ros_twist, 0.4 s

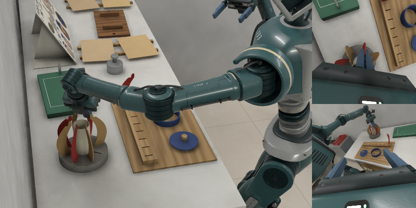R 330 -193 347, 14 93 -34, 96 -21 -19, 110. L 573 382 146, 11 -41 -90, -96 -27 0, 3. Base. Camera -306 1463 1161, 40 -71 -57, -86 -51 3

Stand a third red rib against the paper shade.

right_twist: {linear: {x: 0.000, y: 0.000, z: 0.000}, angular: {x: 0.00, y: 0.00, z: 0.00}}
right_gripper: {position: 0.110}
left_twist: {linear: {x: 0.000, y: 0.000, z: -0.022}, angular: {x: 0.00, y: 0.00, z: 0.00}}
left_gripper: {position: 0.000}
cmd_vel: {linear: {x: 0.000, y: 0.000}, angular: {z: 0.000}}
